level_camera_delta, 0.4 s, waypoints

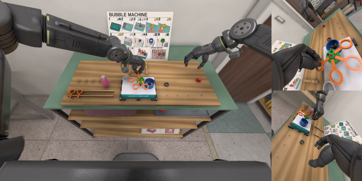R 287 362 411, -1 100 0, -93 -1 37, 46, tips 13 10 104, 20 69 105, 5 69 106, -8 34 56, -18 34 49. L 12 404 405, 2 100 9, -89 5 -45, 0, tips 12 -35 105, 20 -45 105, 5 -46 105, -9 -35 49, -18 -34 45. Base. Head 0 54. Camera 522, 0 82 58, 100 0 0

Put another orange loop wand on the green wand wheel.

R500500500500500500501t500500500i500500500m500500500r500500500l500500500 L491502496497477502501t500495499i499503499m500502499r500500500l500500500 B500500500
